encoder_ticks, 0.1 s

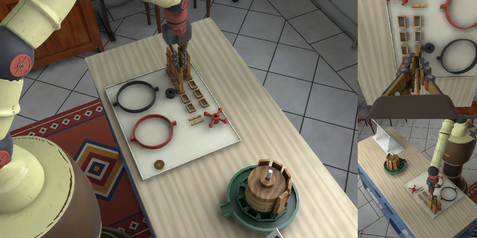R joints -13 41 21 73 -1 45 119, 703 151 168, 0 0 -100, -97 25 -1, 8. Torso joints 382. Base. Camera 127 -645 1163, 34 48 -81, 78 -62 -5
1897,2514,2291,2873,2040,2558,3396,8,382,0,0,2048

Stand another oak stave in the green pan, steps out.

1931,2462,2305,2924,2040,2550,3328,0,382,0,0,2048
